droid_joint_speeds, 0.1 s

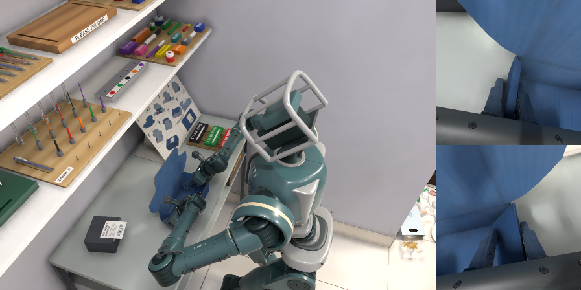R joints 59 37 -88 123 19 -86 88, 450 -100 801, 67 1 -74, 0 -100 -2, 38. L joints 67 36 -99 119 22 -83 93, 457 108 780, 65 3 -76, 0 -100 -4, 17. Torso joints 325. Base. Camera -53 819 1984, 27 -68 -68, -93 -36 -1

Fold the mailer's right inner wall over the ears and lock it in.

[-0.03, 0.11, 0.00, 0.00, -0.05, 0.11, -0.03, 0.81, 0.00, 0.00, 0.00, 0.00, 0.00, 0.01, 0.00, 0.84, 0.000, 0.000, 0.000, 0.00]
